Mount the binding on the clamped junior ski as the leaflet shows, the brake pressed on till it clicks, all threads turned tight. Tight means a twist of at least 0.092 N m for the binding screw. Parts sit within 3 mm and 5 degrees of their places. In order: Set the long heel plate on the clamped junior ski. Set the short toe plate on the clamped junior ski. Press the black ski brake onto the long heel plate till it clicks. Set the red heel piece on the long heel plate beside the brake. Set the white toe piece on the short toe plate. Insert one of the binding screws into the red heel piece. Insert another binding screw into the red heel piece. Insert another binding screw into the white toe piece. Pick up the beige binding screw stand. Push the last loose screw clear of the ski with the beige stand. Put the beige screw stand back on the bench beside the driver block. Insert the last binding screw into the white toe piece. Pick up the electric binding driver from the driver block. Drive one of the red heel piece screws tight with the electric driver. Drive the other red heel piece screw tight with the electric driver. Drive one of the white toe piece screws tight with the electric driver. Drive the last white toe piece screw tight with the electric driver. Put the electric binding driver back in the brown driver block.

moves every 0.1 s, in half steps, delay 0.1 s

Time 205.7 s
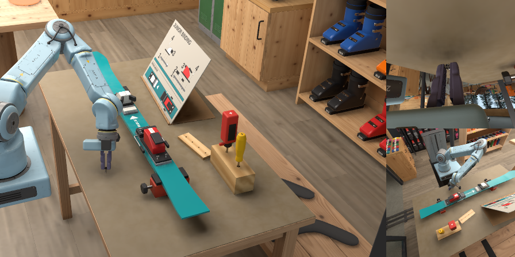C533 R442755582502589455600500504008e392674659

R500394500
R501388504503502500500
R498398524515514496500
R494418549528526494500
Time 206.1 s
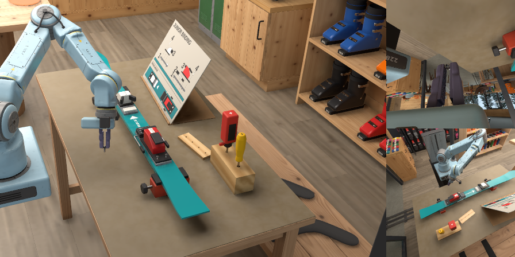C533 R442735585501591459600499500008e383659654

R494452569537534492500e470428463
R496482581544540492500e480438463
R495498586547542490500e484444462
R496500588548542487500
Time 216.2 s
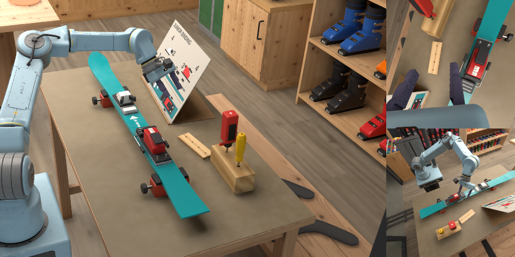C533 R498705608545582466438502422057e405659591

R601504462532536533500e657516470
R596506465532536529500e652512453
R594506469534534525500e646510438
R590502470534532522500e637516430
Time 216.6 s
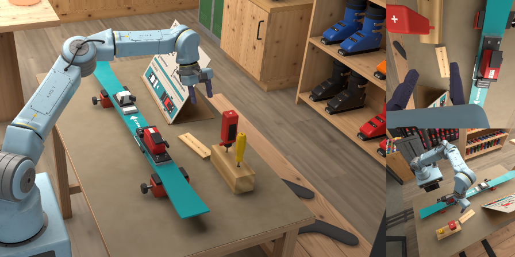C533 R522705600514597481417501444057e438661581

R581504472532530519500
R564504479526524515500
R543502488517516510500
R522502496509508506500
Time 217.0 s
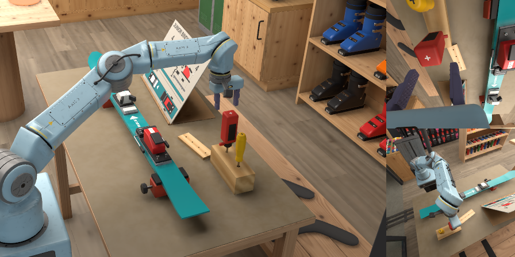C533 R535706595501600497409500459057e460665567

hold
hold
hold
hold
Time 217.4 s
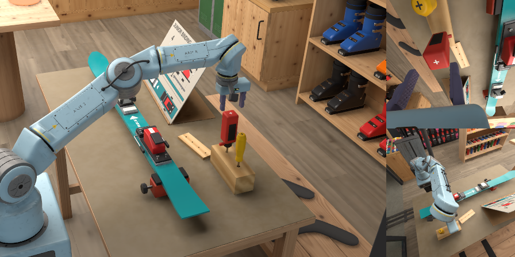C533 R537706595500600500408500461057e461666566

hold
hold
R498500501
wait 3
R501516502
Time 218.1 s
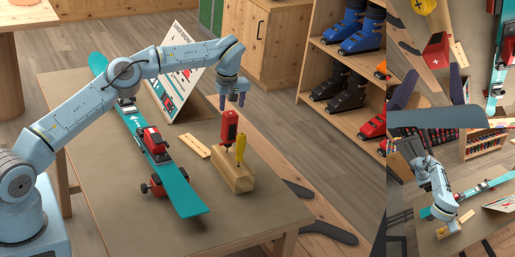C533 R536706595500600500408500461057e461665566

R501536502
R501554502
R501564502
R501558502
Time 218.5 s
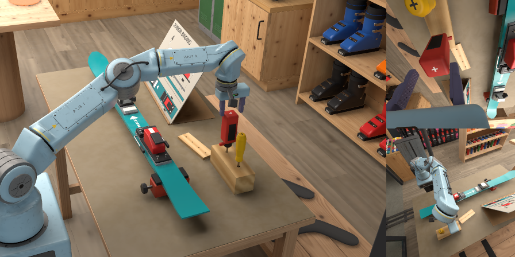C533 R537714595500600500408500461057e459670570

R503546500
R504532502
R507522502
R506510501
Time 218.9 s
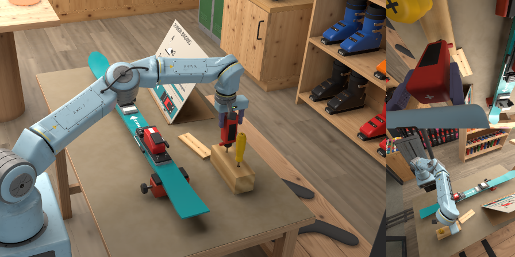C533 R537724595500600500408500461057e460674572

hold
hold
R500500500500502500460
R500500500500502500460
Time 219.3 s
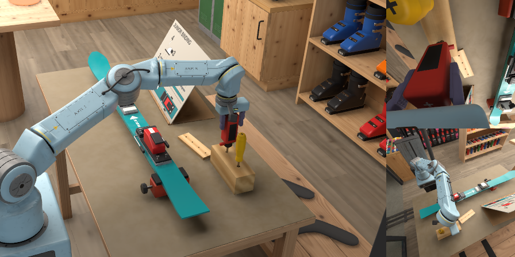C533 R538724595500600500408500461057e460674571

R500500500500500500460
R500500500500500500460
R500500500500500500490
R500500500500500500490
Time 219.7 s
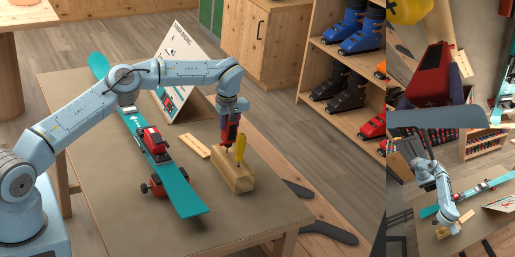C533 R538724595500600500408500462042e460674571

R500500500500500500490
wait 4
R500488500
R500472500
R500450500
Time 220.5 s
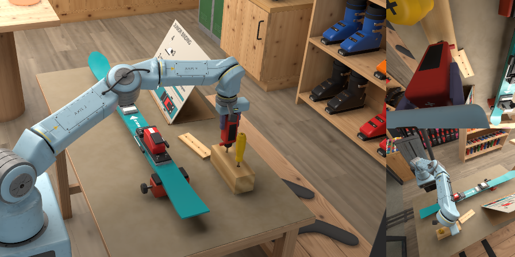C533 R538723595500600500408500462042e460673571

R500436500
R499432498
R499438498
R500452500
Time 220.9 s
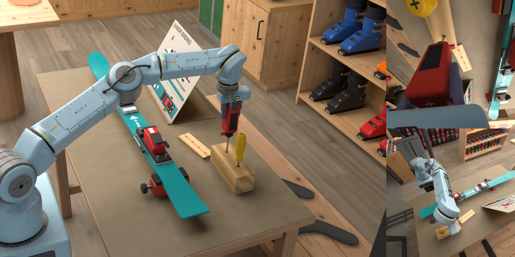C533 R538710595500600500408500462042e463668566

R502466499
R500480500
hold
hold
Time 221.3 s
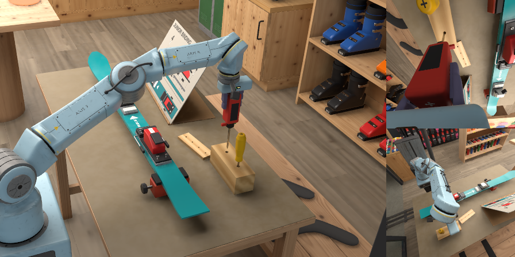C533 R538704595500600500408500462042e464667563

hold
hold
R500484500
R497470500502498499500
R481472494502494499500e473464510
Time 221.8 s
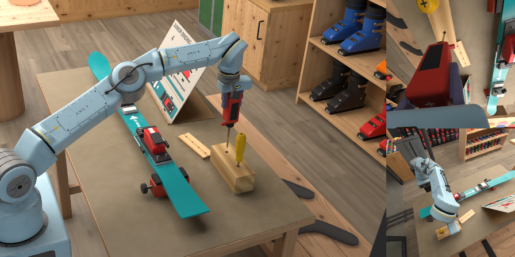C533 R538702595500600500408500462042e465667562

R464486489500490500500e441452532
R456492488499486498500e432454539
R448494481499482498500
R435494476499478498500
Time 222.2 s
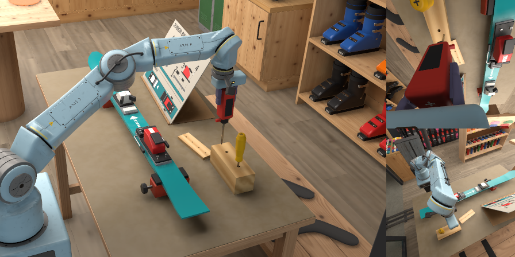C533 R531700593500600500411500454042e451657570

R424494475500476500500
R414494472498474501500
R409494468497470500500e400454523
R404494469499468498500e398456514
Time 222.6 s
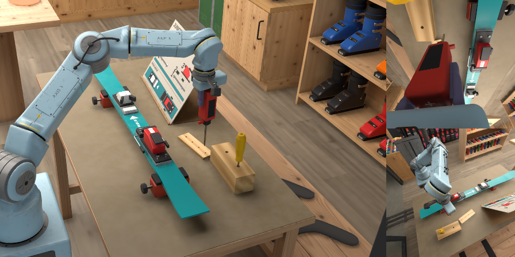C533 R511699586500600500423500436042e430647576

R407496469500470500500e406462508
R416496471498474501500e417468502
R428494477500476500500e430472497
R447496482500482500500e448480497
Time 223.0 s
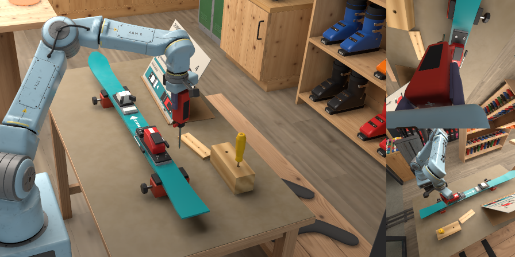C533 R494698581500600499436500423042e411640577

R463498488500488500500e465488496
R484498495e483494498
Re496498498
hold
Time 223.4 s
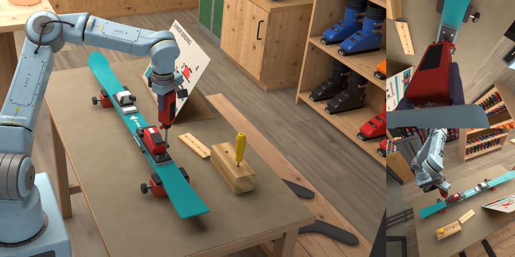C533 R488698579500600499442500418042e407639577

hold
R501508502499500498500
R504518502
R502522503
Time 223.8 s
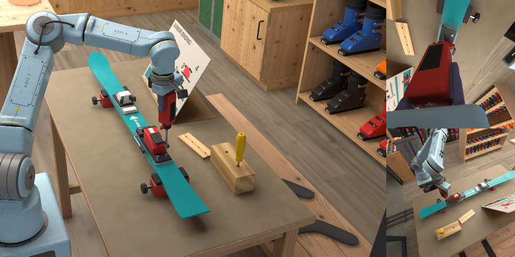C533 R488701579501600499442499418042e407640578

R501518502
R500508500
hold
R502498499
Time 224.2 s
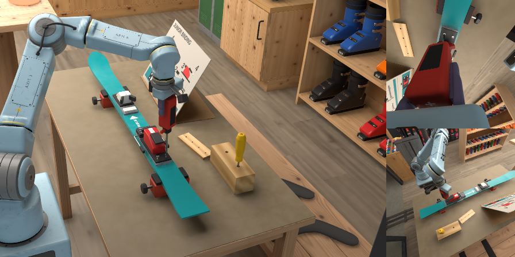C533 R488703579500600499442499418042e407641579

hold
hold
R500504500
R500510500
R500512500499500498500
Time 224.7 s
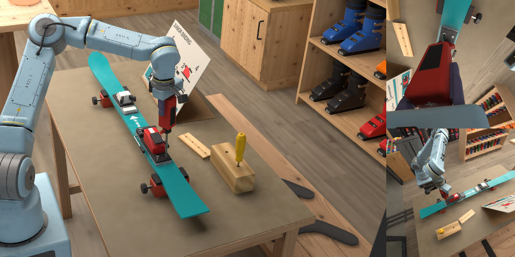C533 R488703579500600499442500418041e407641579

R501514502
hold
R503514500
R503516500
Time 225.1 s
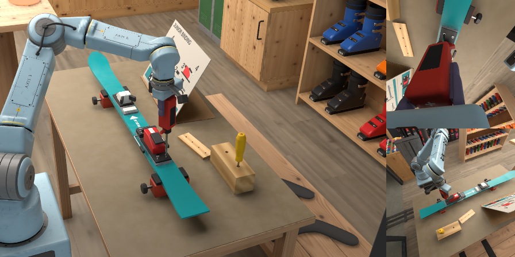C533 R488703579500600499442500418041e407641579

hold
R501514502
R501514502
R501514502
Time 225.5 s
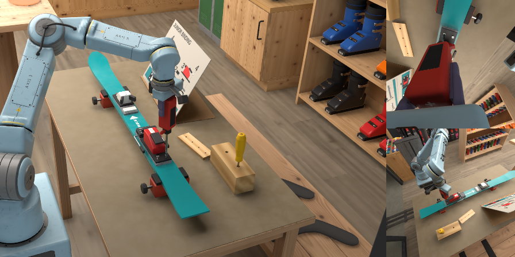C533 R488704579500600499442500418041e407642579

R501514502499502498500
R501514502
R501514502
R503514500
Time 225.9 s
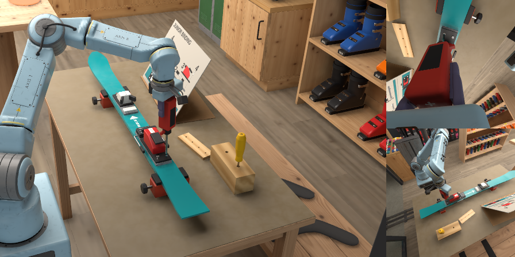C533 R488704579501600499442500419041e407642579

R503514500
R501516502
hold
hold
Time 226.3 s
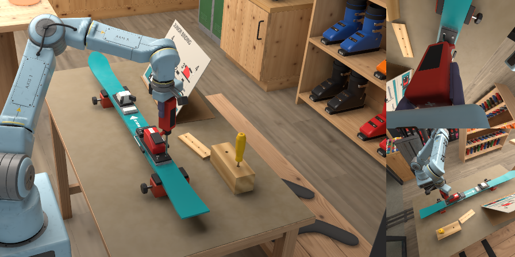C533 R488705579501600499442500419041e407642580

R503514500
R503514500499502498500
R501516502
hold
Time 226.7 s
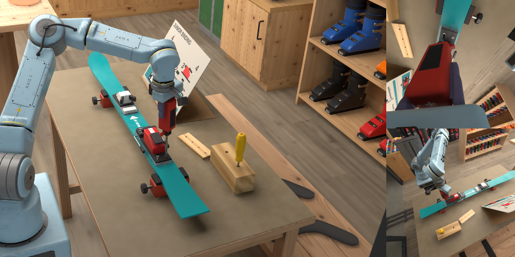C533 R488705579501600499441500419041e407642580

hold
R501514502
hold
R503516500
